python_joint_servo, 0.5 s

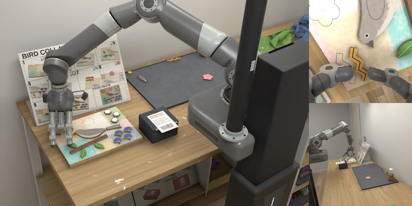R joints -21 65 40 76 -56 64 -101, 514 474 46, -8 5 -100, -86 50 9, 21, tips 0 -23 158, 30 116 164, 0 21 160, -30 117 164. Torso joints 848. Base. Camera -720 960 1136, 64 -48 -60, -58 -81 3
arm.servo_j([-0.360, 1.128, 0.696, 1.322, -0.973, 1.116, -1.769])
arm.gripper.move(0.021)
arm.move_thumb(0.000, -0.023, 0.158)
arm.move_index(0.030, 0.116, 0.164)
arm.move_middle(0.000, 0.021, 0.160)
arm.move_ring(-0.030, 0.117, 0.164)
torso.move(0.848)
base.move(0.000, 0.000, 0.000)

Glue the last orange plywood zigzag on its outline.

arm.servo_j([-0.116, 0.912, 0.718, 1.700, -0.900, 0.913, -1.595])
arm.gripper.move(0.024)
arm.move_thumb(0.000, -0.025, 0.158)
arm.move_index(0.030, 0.124, 0.157)
arm.move_middle(0.000, 0.023, 0.160)
arm.move_ring(-0.030, 0.124, 0.158)
